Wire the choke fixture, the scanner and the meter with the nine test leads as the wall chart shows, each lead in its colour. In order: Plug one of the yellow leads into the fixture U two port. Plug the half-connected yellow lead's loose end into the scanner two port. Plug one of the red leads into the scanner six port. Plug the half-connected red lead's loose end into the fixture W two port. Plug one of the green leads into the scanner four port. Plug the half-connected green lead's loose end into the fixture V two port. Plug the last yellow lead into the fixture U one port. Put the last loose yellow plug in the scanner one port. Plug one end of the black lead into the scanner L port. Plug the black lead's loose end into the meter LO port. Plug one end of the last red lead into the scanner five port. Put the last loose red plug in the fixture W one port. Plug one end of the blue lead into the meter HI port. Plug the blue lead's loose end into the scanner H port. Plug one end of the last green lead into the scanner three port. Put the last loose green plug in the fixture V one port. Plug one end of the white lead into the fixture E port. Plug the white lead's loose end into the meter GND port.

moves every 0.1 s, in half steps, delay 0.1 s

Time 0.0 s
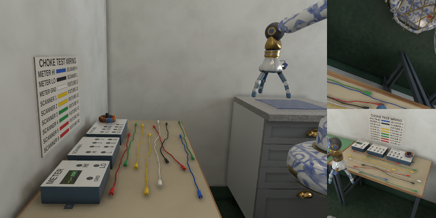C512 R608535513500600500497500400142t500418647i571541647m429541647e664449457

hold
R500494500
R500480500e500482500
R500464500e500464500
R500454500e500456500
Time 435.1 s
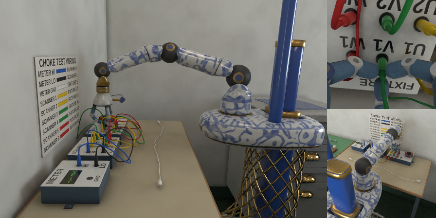C512 R428581538500600500461500408008t500488633i511507633m490506633e505496553

Rt500505500i499500500m500499500
R501502498t500504497i494497496m506497496
Rt500504497i494496496m506496496
R500508500m507496496
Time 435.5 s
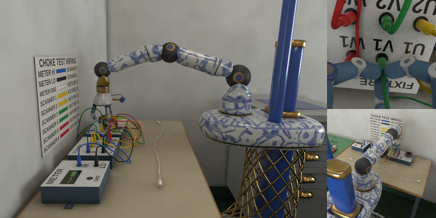C512 R428581537500600500461500408006t500490633i511506633m490506633e505496553

R500512500i493496496m507496496
R500514500t500505497i492496495m508496495
R500518500
R500520500t500506496i491495494m509495494
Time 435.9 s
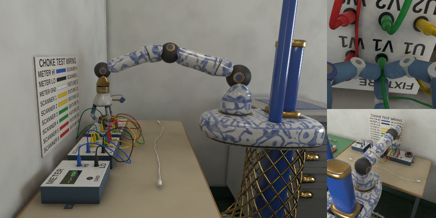C512 R428582538500600500461500408006t500490633i511506633m490505633e504497553

R500522500t500507496i490494494m510494494
R500522500
R501520498t500508495i489494493m512494493
R501522498
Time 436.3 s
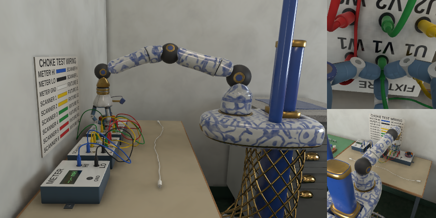C512 R428583538499600500461500408007t500490632i511506632m490505632e504497553

Rt500509494i487493492m513493492
hold
Rt500511494i486493491m514493491
Rm514493490
R501518498t500504496i492496494m508496494
R501516498t500492501i503503499m496503499
R501514498t500484501i512507500m488508500
R500508500t500483503i513509502m486510502
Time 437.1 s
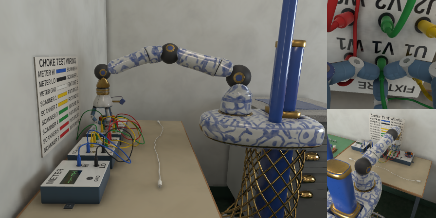C512 R428584537500600500461500408015t500483633i513507631m487507631e504498553

Rt500489501i511507502m488508502
R502494501t500496499i505503501m495503501
R500486500t500500499
R500476500
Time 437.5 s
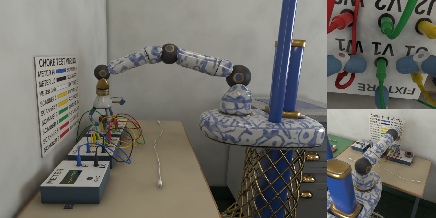C512 R428583537500600500461500408039t500472633i523514633m476514633e504497553

R500454500
R503434504
R507414513
R513398522
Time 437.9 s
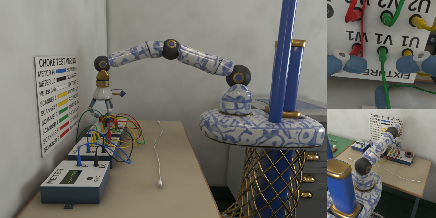C512 R428569539500600500461500408038t500473633i524514633m477514633e507490553

R522396536
R531400549501502498500
R541412561e545444540
R551428573499498497500
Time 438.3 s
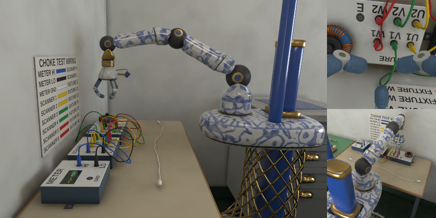C512 R435547549500600500460500408038t500473633i524514633m477514633e516476559

R561452584499492497500
R570476589499486497500
R573498591499482497500
R573514591499480497500
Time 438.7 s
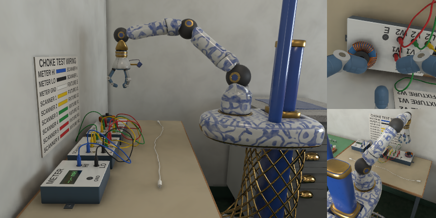C512 R449541567500600500469499405038t500473633i524514633m477514633e530465571

R572524588499478497500
R571528585499476497500
R572532583499476497500e555492546
R570538582499476497500
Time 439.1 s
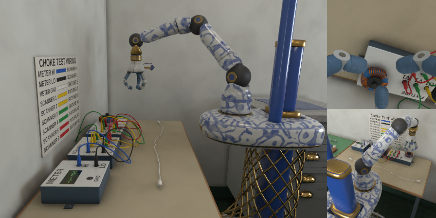C512 R465547586500600499487499401038t500473633i524514633m477514633e543461581

R567542581499474497500
R566546578498474499500
R564550577500474500500
R562556576500476500500
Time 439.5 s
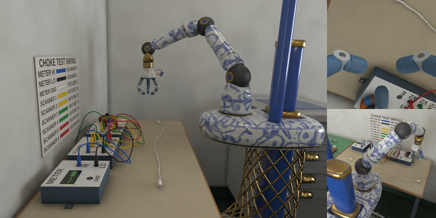C512 R480557604500600498507498400038t500473633i524514633m477514633e553462589

R557566569498478499500
R551576559501478498500
R539588547501480498500
R527594531500484500500e502548541
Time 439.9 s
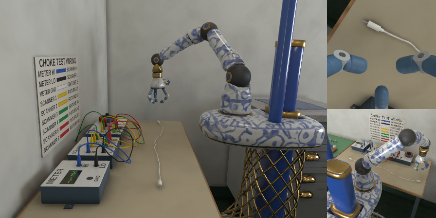C512 R491574617501600498523498403038t500473633i524514633m477514633e557469599

R514586516500490500500e495544533
R504570504502494501500
R498546499
R501528498
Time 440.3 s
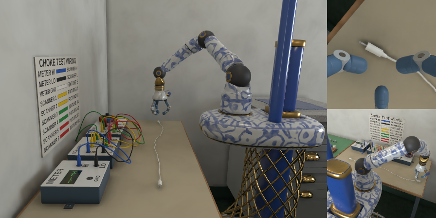C512 R493590619501600498529498404038t500473633i524514633m477514633e555478604

R501512498
hold
R500500500
hold
hold
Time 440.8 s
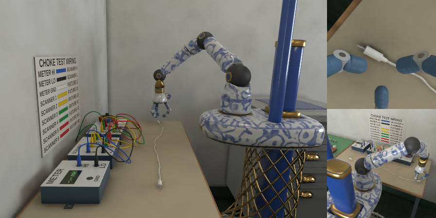C512 R493592619501600498528498404038t500473633i524514633m477514633e555478604

R499504502
R498508504
R498508504500502500500
R498508504
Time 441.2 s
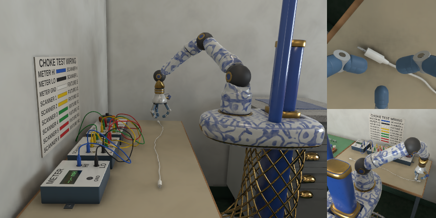C512 R493593620501600498528498404038t500473633i524514633m477514633e554479605

R498508504500502500500
R496508503500502500500
R497508501500502500500
R499510502500502500500
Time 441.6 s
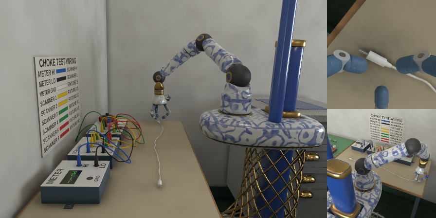C512 R492595620501600498526498404038t500473633i524514633m477514633e553481605

R498510504500504500500
R498508504
R498508504
R498508504499502502500
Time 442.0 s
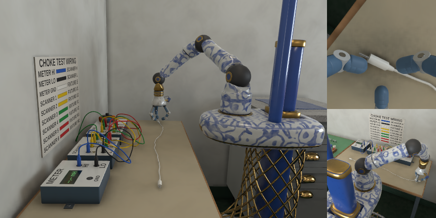C512 R492597621501600498525498403038t500473633i524514633m477514633e552482606

R499510502
R500510500
R501510498
R500510500
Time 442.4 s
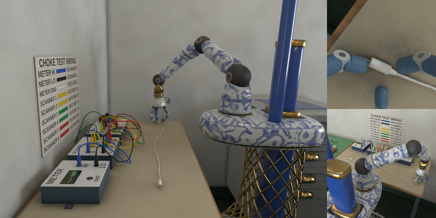C512 R492599621500600498524498403038t500473633i524514633m477514633e552484607

R500510500
R500510500
R501510498
R501512498
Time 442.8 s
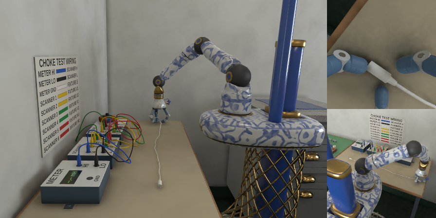C512 R492601622500600498524498403038t500473632i524514633m477514633e551485607

R501498498
Rt500499502
hold
Rt500499501
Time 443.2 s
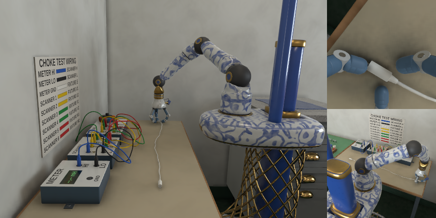C512 R492601622500600498524498403038t500473632i524514633m477514633e551485607

hold
hold
hold
hold
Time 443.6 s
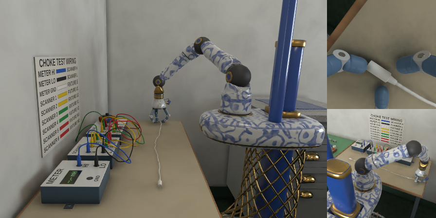C512 R492601622500600498524498403038t500473633i524514633m477514633e551485607

R499504497504500500500t500503500i497498500m503498500
R499506497508500502500t500505500i496497500m504497500
R499506497508500502500i496497500m504497500
R501508498506500501500t500499500i495498500m505497500
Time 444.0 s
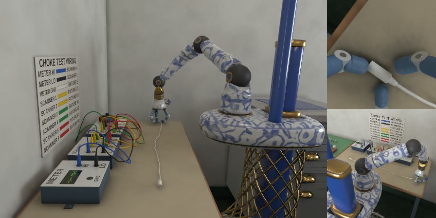C512 R492601622499600503524503403031t500476632i520511633m480511633e550483605

R502508496506500501500i495498500m505498500
R501508498506500501500i495498500m505498500
Ri496497500m505497500
Ri496497500m505497500
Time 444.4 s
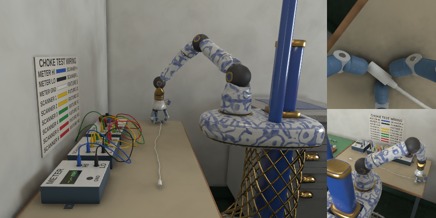C512 R492602622499600507524507403025t500473631i515509633m485509633e548481603

R501504498500500500500i496497500m505497500
Ri495497500m505497500
Ri500500499m505497500
Rt500502501i499500499m501499499
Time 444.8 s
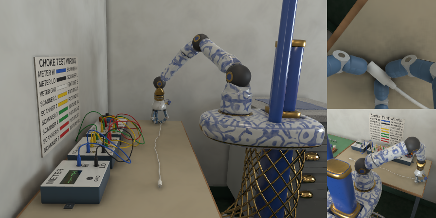C512 R492602621498600508524508403020t500473631i513507634m489506634e548481603

R502494501m500500498
R502484501
R500478500i498499499
R500478500
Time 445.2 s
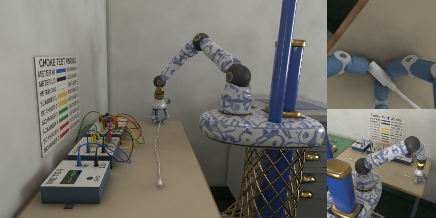C512 R492599621499600507524507403019t500474632i513507633m489506632e549479603

R500486500
hold
Rm501500500
hold
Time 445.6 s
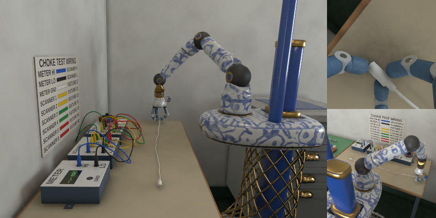C512 R492597621499600507524507403019t500474632i512507633m489506632e550478602

hold
R500496500t500503499i497498498m504499498
R500492500t500509495i489494492m511494492
R500490500t500515491i482489484m519489484
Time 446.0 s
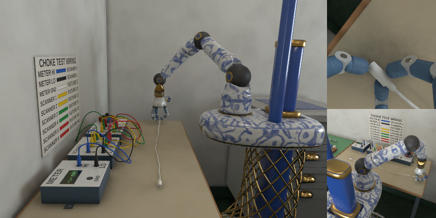C512 R492596621498600507524507403016t500477631i511506632m490506632e550478602

R502490501t500518489i477487478m523487478
R502490501i478488481m521489481
R500490500t500518489i480489483m519490483
R498492499
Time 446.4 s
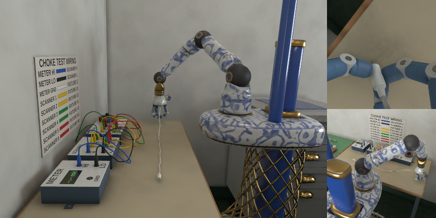C512 R492594622499600507524507403006t500480631i507503629m495502628e551477602

R498492499i479489482
R500494500m519489481
Rt500515489i481489483m518490483
Rt500514489i482490484m517491484
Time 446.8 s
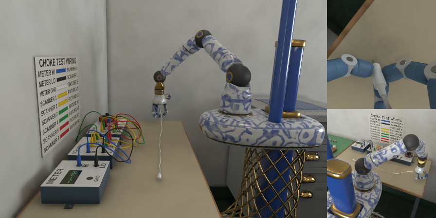C512 R492593622499600507524507403005t500481632i507504630m495502630e552476601

hold
R501498498t500513491i483491486m515492486
R501490494t500511492i486492488m513493488
R503480486t500510493i487493490m511494490
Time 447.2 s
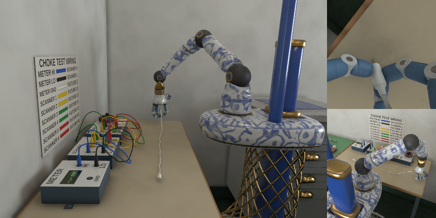C512 R492592621499600507524507403005t500481632i507504630m495502630e552475601

R507460472t500509494i489494492m510495492
R511442461t500508494i490494492
R514428451496504498500
R514418445494506499500t500509494i489494492
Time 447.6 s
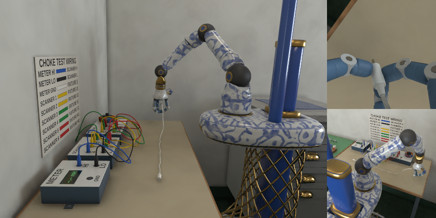C512 R494581613498600507523507403006t500480632i507503630m495502630e556465595

R511414438491506500500
R504416435492508498500t500509494i490495492e532456463
R485424432490510497500m509495493e516468468
R467434427489510499500i490495493
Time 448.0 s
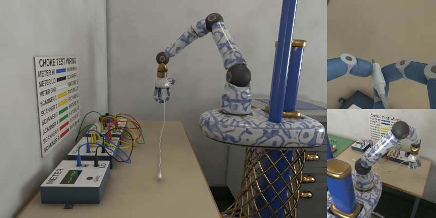C512 R494562598498600501517502402006t500480632i507503630m495502630e562455585

R445452427487510498500
R428470430487510498500
R418486436489510499500t500508494
R413494438488510501500m509496493
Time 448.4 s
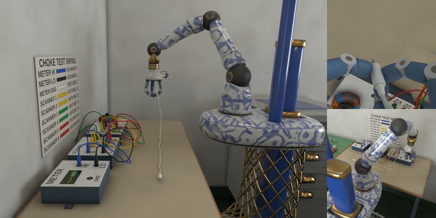C512 R479554583499600493510493401006t500480632i507503630m495502630e553456583

R409500441488510501500
R409502441489510499500
R409502441489510499500t500508495
R409506441490508502500
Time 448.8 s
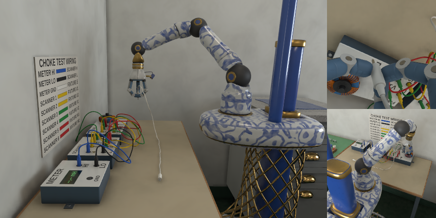C512 R459555569500599485502485401006t500480632i507503630m495502630e536466581

R413522445492508503500
R421542449493508501500
R438568460493508501500
R459588475493506501500
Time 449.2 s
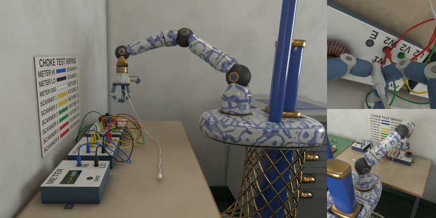C512 R442564558500598479496479402006t500480632i507503630m495502630e521481576

R479586487
R494574499499502502500e487540512
R499554502
R499532502
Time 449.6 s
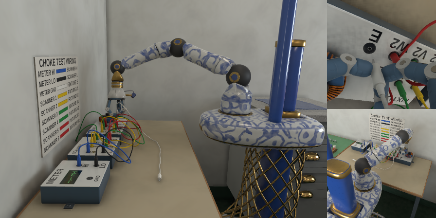C512 R439580557500597477494477403006t500480632i507503630m495502630e516491577

R500514500
hold
R502500501
hold
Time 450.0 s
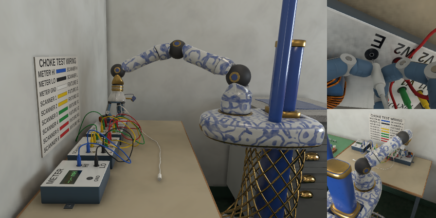C512 R439582557500597477494477403006t500480632i507503630m495502630e515492577

hold
R502502501499500502500
R502504501497500501500
R501506503
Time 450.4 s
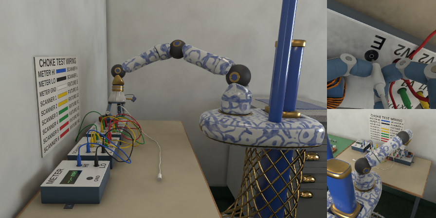C512 R440583557499597476494476403006t500480632i507503630m495502630e516492578

R501508503498500499500
R502508501
R500508500
R500508500
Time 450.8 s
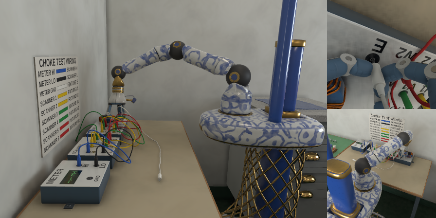C512 R440585557500597475494475403006t500480632i507503630m495502630e515493579

R500508500
R502508501
R500510500
R500512500
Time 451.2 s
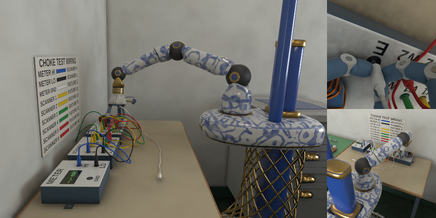C512 R440586557499597475494475403005t500481630i507504630m495502630e515494579

R501510498
R503512499
R501510498
R501510498
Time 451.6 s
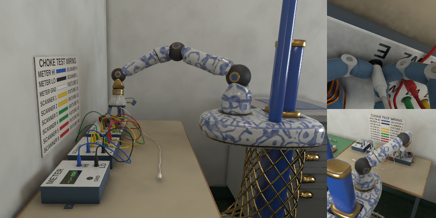C512 R440587557499597475494475403005t500482629i507504631m495503630e515495579

hold
R500500500t500506498
hold
hold
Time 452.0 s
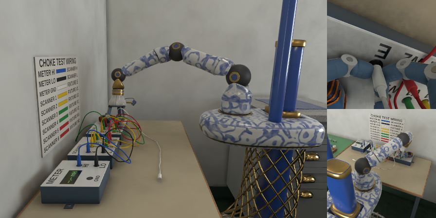C512 R440587557499597475494475403005t500482630i507504631m495503630e515495579

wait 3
Rt500504499i492495494m507496495
R501500498t500501499i497498498m502499498
Rt500499500i501500500m499500500
R501502498t500499500i501501500m499501500
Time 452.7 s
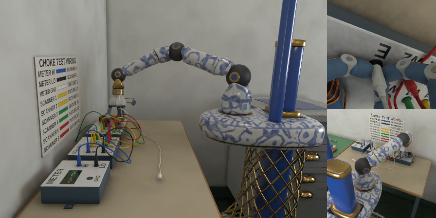C512 R440587557499597475494475403007t500480630i507504631m494503631e515495579

Rt500498500i502501500m499501500
Rt500498500i502501500m498502500
Rt500495501i505503500m495504500
Rt500495502i508504501m490506501
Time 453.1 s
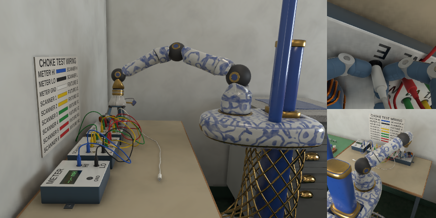C512 R440588557500597475494475403013t500478630i510506631m492505631e515495579

Rt500496502
Rt500497502i505503501m493504501
Rt500497503m496502501
Rm498501501
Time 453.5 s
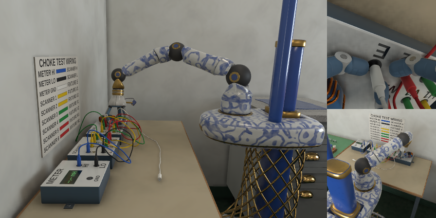C512 R440587557499597475494475403027t500475631i517510632m483510632e515495578

hold
Ri501500500
hold
Rt500497502
R502502501
R504498506507500499500t500496503
R505494512516500499500
R504484509521500502500
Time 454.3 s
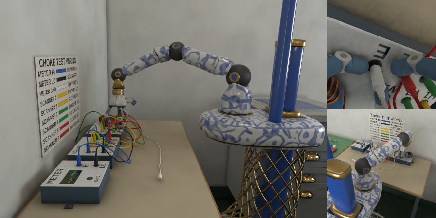C512 R440587558500598479494479402029t500473634i518510632m482510633e515492577

R503476504522500500500t500502499
R501472503522500500500t500505498
R500476500521500499500t500507498i498499500m502499500
R500484500t500507499i496498500m504498500
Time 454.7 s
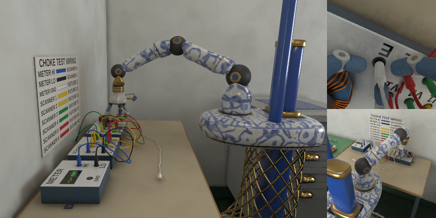C512 R441582559500600496494496400028t500475633i518510632m482510633e515485570

R500494500504500500500t500506499
Rt500505500i496498500m504497500
Rt500504500i496498500m504497500
Rt500504500i496498500m504497500
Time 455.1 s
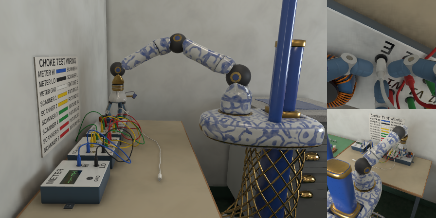C512 R441581559500600499494499400017t500482633i514508632m487508633e515484569

Rt500504500i496498500m505498500
Rt500504500i496497500m505498500
R500502500t500505500i496497500m501500500
Rt500505500i498499500
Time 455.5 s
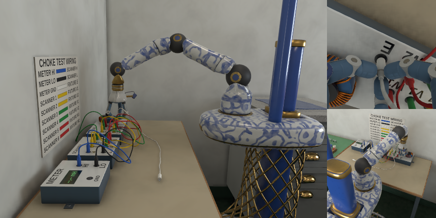C512 R441581559500600499494499400007t500487633i510505633m491505633e515484569

Rt500500499m501500499
R500508500t500504496i493495494m508495494
R500512500t500509493i487491489m515491489
R502514501t500511493i486491488m516491488
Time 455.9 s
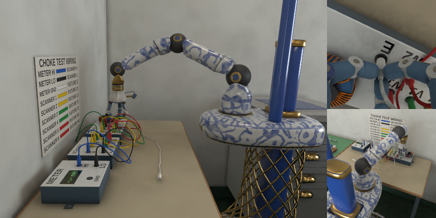C512 R441581559500600499494499400007t500487632i509505632m490505632e514485569

R502518501i485491488m516491488
R500522500t500512492i484491487m517491487
R500524500i484491486m517490486
Rt500513491i483490485m518490485
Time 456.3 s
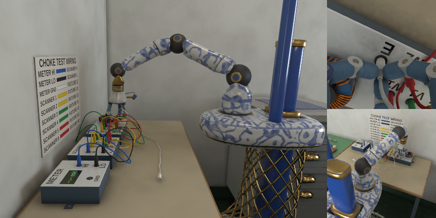C512 R441583559499600499494499400007t500487632i509505632m491505632e514485569

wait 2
R502514501t500507496i490495493m510494493
R502512501t500499500i499500500m501500500
R502510501i501500500m499500500
R502508501t500498500i502501500m498501500
R502504501t500497500
